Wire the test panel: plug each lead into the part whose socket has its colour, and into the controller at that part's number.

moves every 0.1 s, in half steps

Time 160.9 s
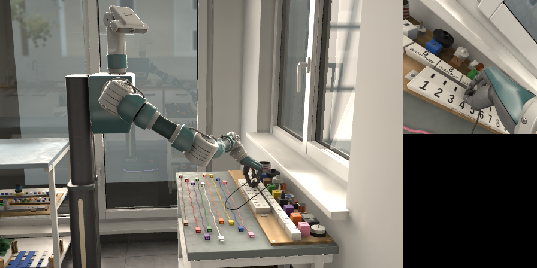C512 R560649679502600501600498503003t514534624i516559625m506545563r490543556l478542551e502590603

R494522494498510502500t505534483i507467482
R496524494498498502500
R496524494498494502500t505534484
R496526492498494502500e502500494
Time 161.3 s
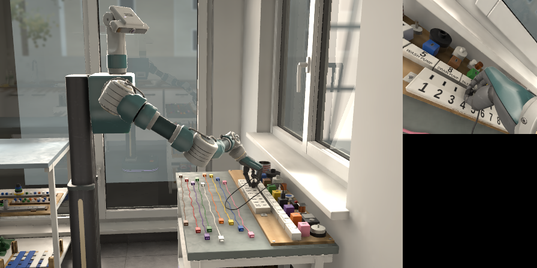C512 R560649679502600501600498501002t514535623i516559625m506545563r490543556l478542551e502590603

R496528492498498502500
R496528492498504502500
R496522492
hold
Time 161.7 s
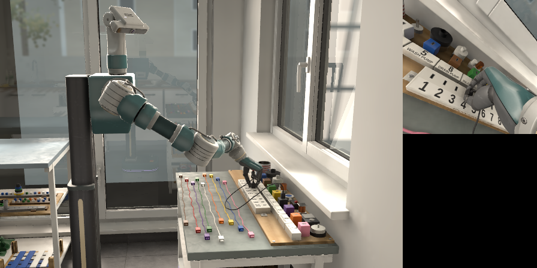C512 R560650679502600501600498501003t514534624i516559625m506545563r490543556l478542551e502590603

hold
R498512496t504529488i505471487
R498504500t504526489i505474488
R498502500t503520493i503481492m500500502r500499502l501500501
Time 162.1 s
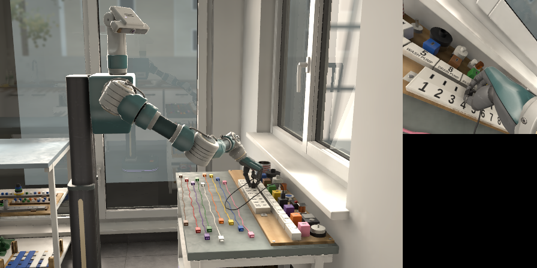C512 R560650679501600500600499500003t514533624i516559625m506545563r490543556l478542551e502590603

R498504500t501506498i500495498m500499507r500498506l501498505
Rt501497500i500505500l500499505
Rt501496500i499506500m500500510l501498507
Rt501496501i499506501m500500508r500500502
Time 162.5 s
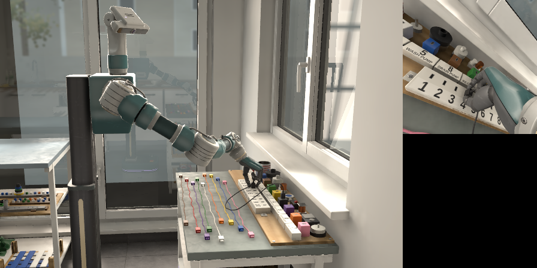C512 R560650678501600500600499500007t515531624i516563625m506543569r490541562l478540556e502590603

R498498500i499503501m500501508r500500502
R496480498500492496500t500499500i500500501r500500502
R496464496500484494500t500504500i500496500m500501502r500499503
R498470496500488494500t500507500i501492500m500500499
